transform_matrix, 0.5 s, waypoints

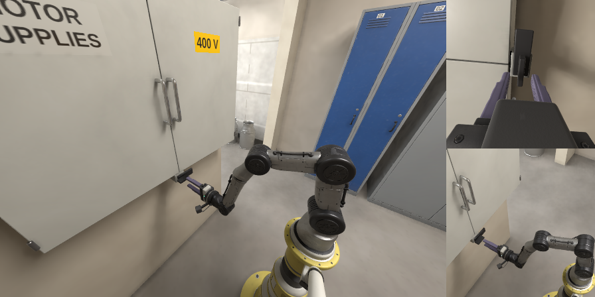R 552 99 893, 100 2 -1, -1 0 -100, 36. Camera 57 430 1431, 55 -67 -51, -77 -63 0
matrix: 0.017 -0.009 1.000 0.552 -1.000 -0.001 0.017 0.099 0.001 -1.000 -0.009 0.893; gripper: 0.036

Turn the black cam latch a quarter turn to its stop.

matrix: -0.002 0.006 1.000 0.594 -1.000 -0.001 -0.002 0.099 0.001 -1.000 0.006 0.892; gripper: 0.000
